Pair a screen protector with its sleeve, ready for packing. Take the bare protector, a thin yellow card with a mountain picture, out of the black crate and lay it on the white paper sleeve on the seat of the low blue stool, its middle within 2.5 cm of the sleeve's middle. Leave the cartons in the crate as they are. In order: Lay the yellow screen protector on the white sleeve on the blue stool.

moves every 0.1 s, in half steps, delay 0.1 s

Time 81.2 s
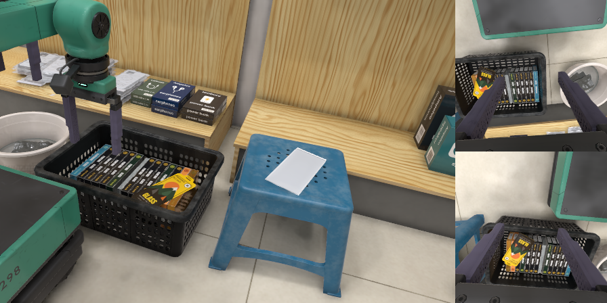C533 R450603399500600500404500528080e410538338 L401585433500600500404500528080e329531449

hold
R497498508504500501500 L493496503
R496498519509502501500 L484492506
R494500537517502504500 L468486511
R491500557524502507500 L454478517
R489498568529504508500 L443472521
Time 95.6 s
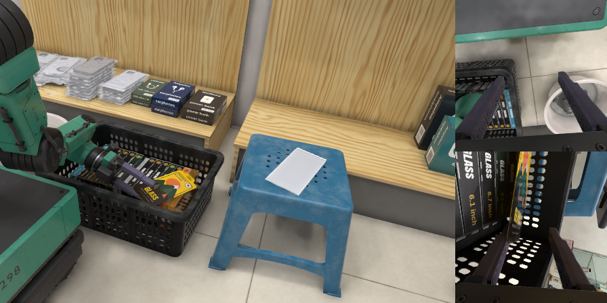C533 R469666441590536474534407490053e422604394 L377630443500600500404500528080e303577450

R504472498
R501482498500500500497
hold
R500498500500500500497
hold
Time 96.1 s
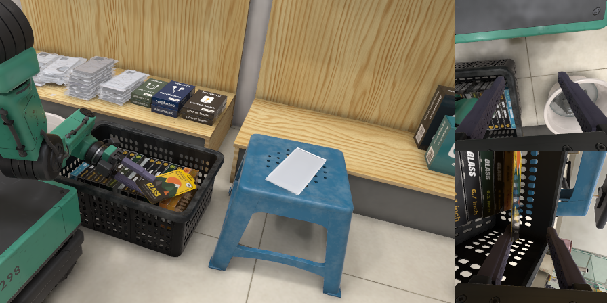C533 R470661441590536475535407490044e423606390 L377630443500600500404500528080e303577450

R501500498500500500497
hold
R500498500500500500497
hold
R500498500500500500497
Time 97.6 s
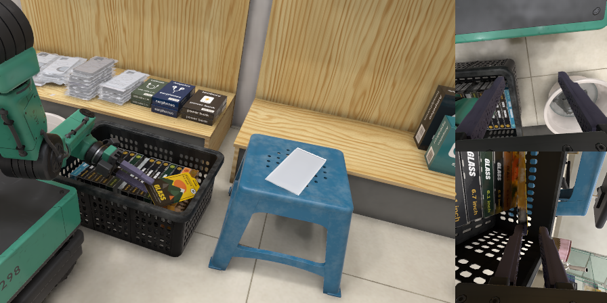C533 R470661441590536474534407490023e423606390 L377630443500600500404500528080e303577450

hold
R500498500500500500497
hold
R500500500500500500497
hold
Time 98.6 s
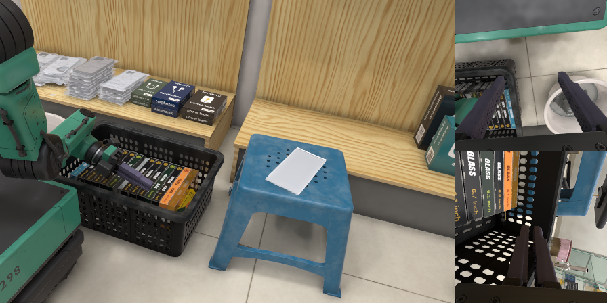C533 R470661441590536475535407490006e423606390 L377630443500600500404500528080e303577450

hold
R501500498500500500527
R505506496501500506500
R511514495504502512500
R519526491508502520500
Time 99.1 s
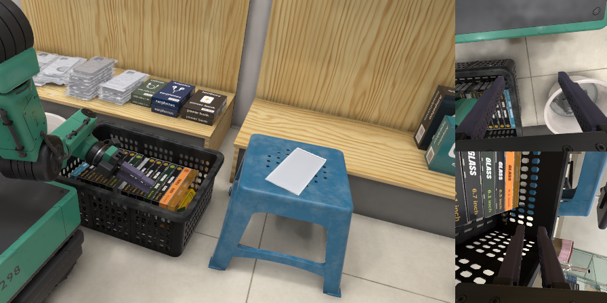C533 R470662441589539475537408490027e424606390 L377630443500600500404500528080e303577450

R525534488509502529500
R528538488510502531500
R530540489510502531500
R529540491510502531500e528502478
R529540491511502532500e528500481
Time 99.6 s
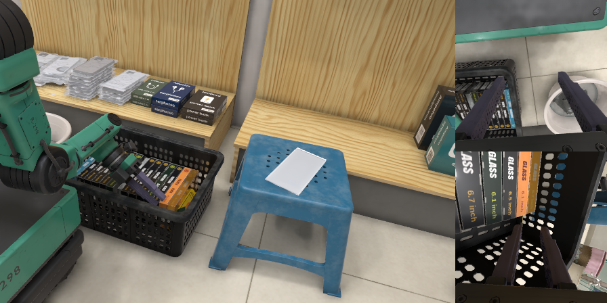C533 R477671438576560476558420482027e427607383 L377630443500600500404500528080e303577450

R530540489511502532500
R529538491510502531500
R529538491506500519500e503500500
R526536491503500507500e497500508
R520530492
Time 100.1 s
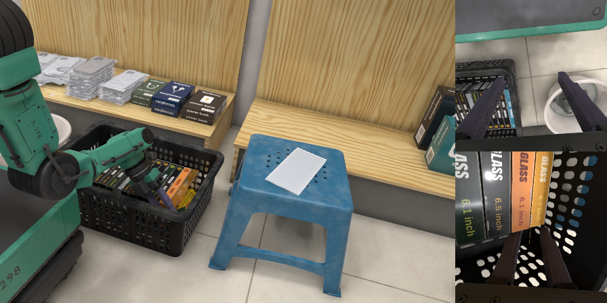C533 R485682435557580481576440475027e433607380 L377630442500600500404500528080e303577450

R519524494
R513516495
R507508497
R503504500
hold
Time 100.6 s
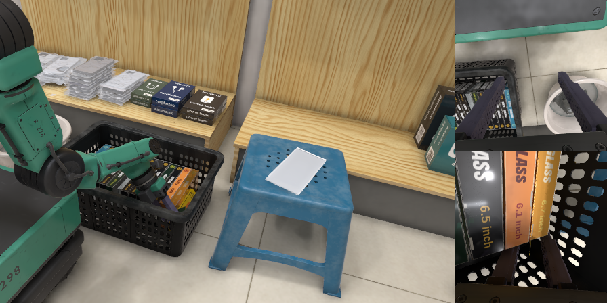C533 R489688434557580481576440475027e434607383 L377630443500600500404500528080e303577450

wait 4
R498498499
hold
hold
R500498500500500500495
hold
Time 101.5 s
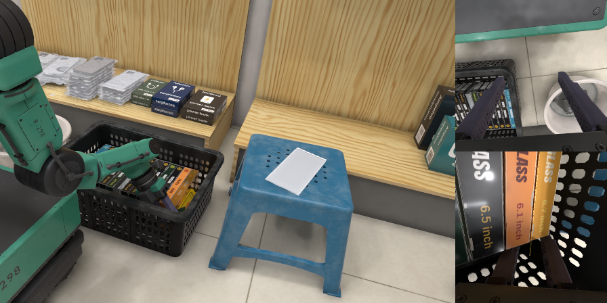C533 R489688434557580481576440475027e434607383 L377630443500600500404500528080e303577450

hold
R500498500502500501495
hold
R501498498500500500495
hold
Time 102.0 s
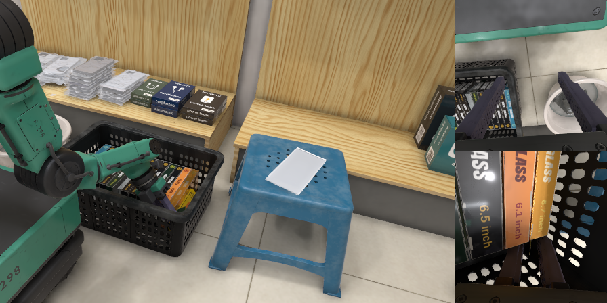C533 R489688434556581482576441475017e434607382 L377630443500600500404500528080e303577450

R500498500500500500497
hold
R500498500500500500497
hold
hold
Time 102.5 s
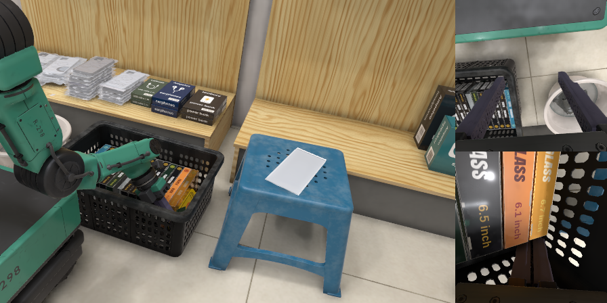C533 R489688434556580481576441475001e434607382 L377630443500600500404500528080e303577450

hold
R500500500501500498497
hold
hold
R500498500
hold
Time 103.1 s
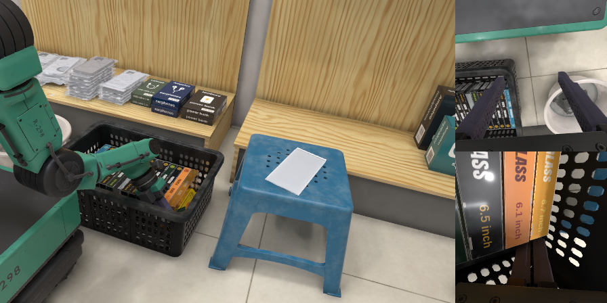C533 R489688434557580482576440475001e434607382 L377630443500600500404500528080e303577450

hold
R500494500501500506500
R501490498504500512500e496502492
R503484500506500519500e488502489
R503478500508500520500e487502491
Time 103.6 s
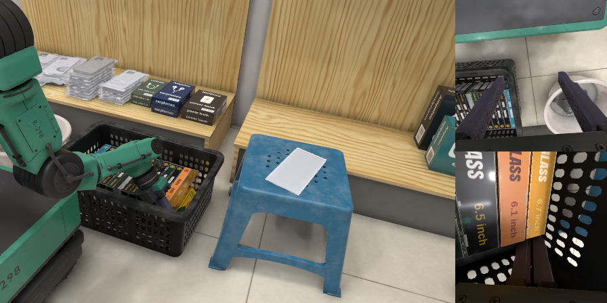C533 R489687434553583482579444474001e434607381 L377630443500600500404500528080e303577450

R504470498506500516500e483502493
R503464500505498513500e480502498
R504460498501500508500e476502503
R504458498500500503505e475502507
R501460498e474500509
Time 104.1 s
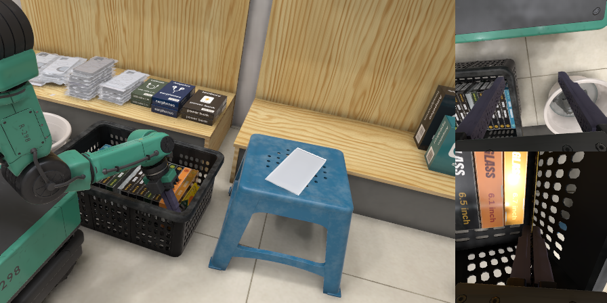C533 R490679434541590487586457472001e429607380 L377630442500600500404500528080e303577450

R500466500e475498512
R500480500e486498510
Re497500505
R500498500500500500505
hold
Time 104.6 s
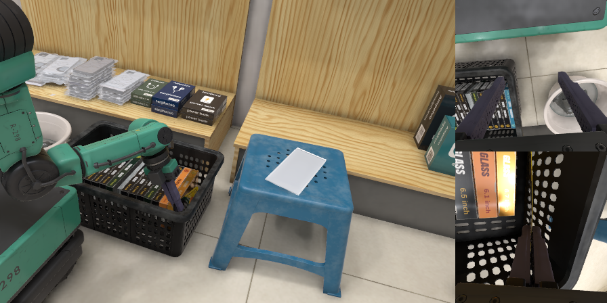C533 R490672433541591487586457472002e424607382 L377630442500600500404500528080e303577450

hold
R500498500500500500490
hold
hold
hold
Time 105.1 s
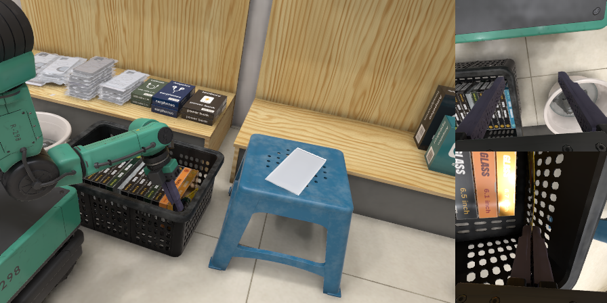C533 R490672434540591487586458472001e424607382 L377630443500600500404500528080e303577450

hold
R497494500
R494488501
R489480505
R485472507
R481462509
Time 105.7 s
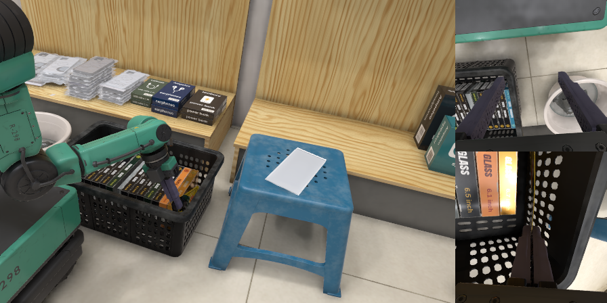C533 R489670434540591487586458472001e423607382 L377630443500600500404500528080e303577450

R476454513500502497500
R474448516499502494500
R473446518496500492500
R466446520495500489500
R463450521495500487500e485498507
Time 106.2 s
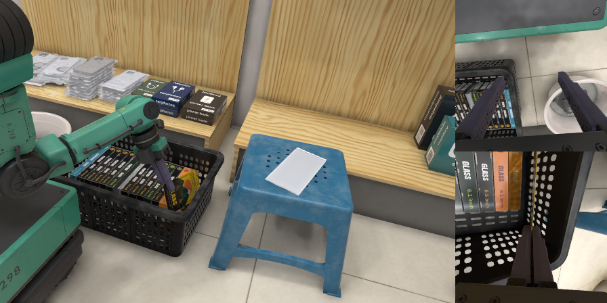C533 R484659437543589486585455472001e418607383 L377630443500600500404500528080e303577450

R461458521494500484500e497500500
R462466520494500484500e507500500
R468476514495500487500e503500502
R479484509497500490500
R488492506499500494500
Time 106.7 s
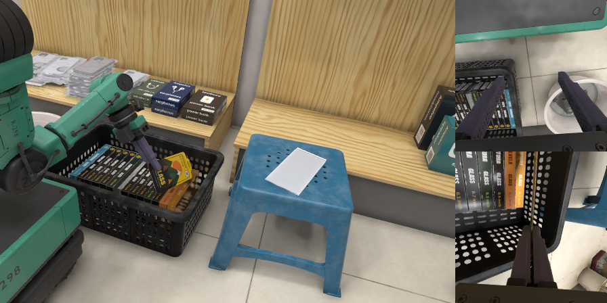C533 R473647443555581482577442475001e417607384 L377630443500600500404500528080e303577450

hold
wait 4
R501500498
hold
hold
R500500500
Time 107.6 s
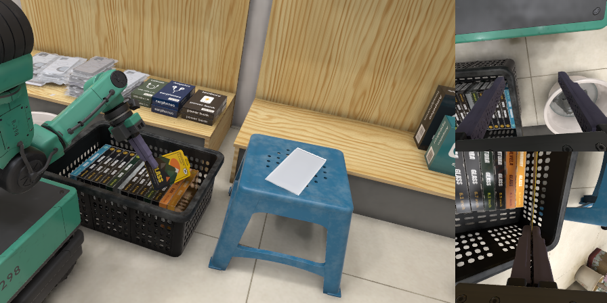C533 R471646444557580482576440475001e416606384 L377630443500600500404500528080e303577450

hold
R500498500
R500490500500500497500
R503478500499500494500
R508460499498500489500
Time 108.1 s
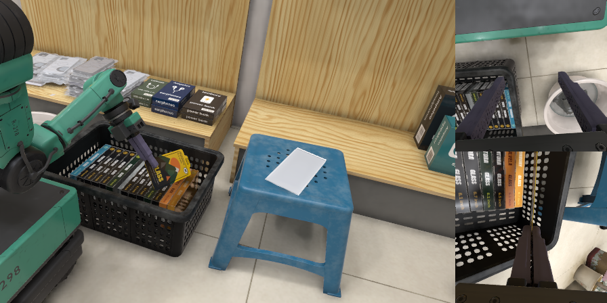C533 R471645444559579482575439476001e416606384 L377630443500600500404500528080e303577450

R517444497497500483500
R532428496497500476500
R549418493495500472500
R566422490496500470500e514500508
R579430489496500468500
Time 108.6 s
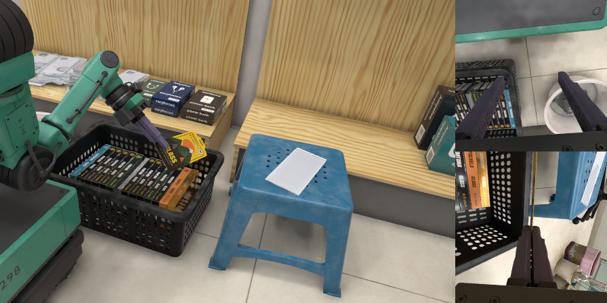C533 R479630443571567480564426477001e419607385 L377630443500600500404500528080e303577450

R588442486496500468500
R595452484496500468500
R596464485496500468500
R599472484496500468500
R600480483496498470500e552496485
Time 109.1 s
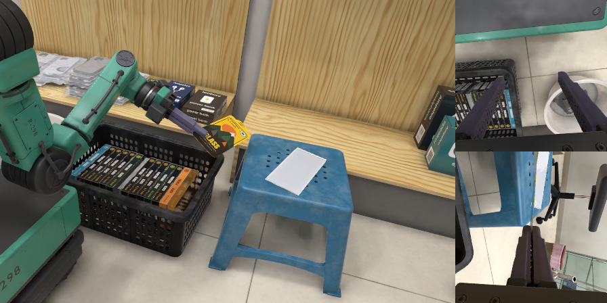C533 R505615439589540477536409481001e428607384 L377630443500600500404500528080e303577450

R599488484497498476500e554494486
R599500484499498487500e548492495
R598508483e543488501
R595516484e543486506
R589524485e541486507
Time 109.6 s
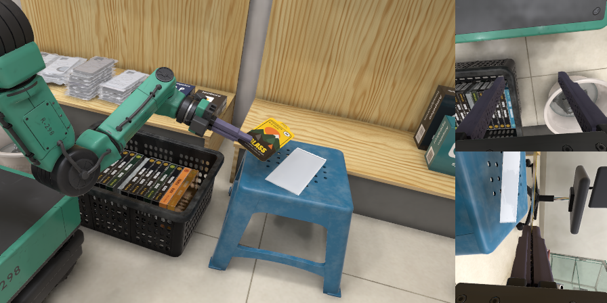C533 R533614435593527477523404483001e441605383 L377630443500600500404500528080e303577450

R581532486e537486509
R568538487e532486510
R551542490
R536542494
R522540496
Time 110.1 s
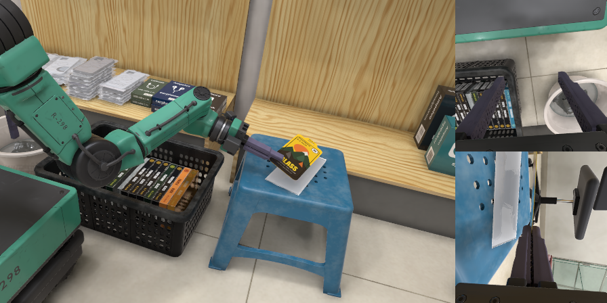C533 R552623431594527477523404483001e451601386 L377630443500600500404500528080e303577450

R511532498
R504522501500500500500
R500514500
hold
hold
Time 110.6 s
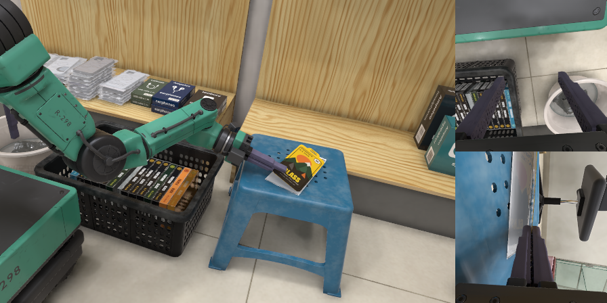C533 R554630431593527477523404483001e453600388 L377630443500600500404500528080e303577450

hold
R500498500
R500498500500500500515
R497496500503500507500
R497492500504500512500
R497494500503500510500
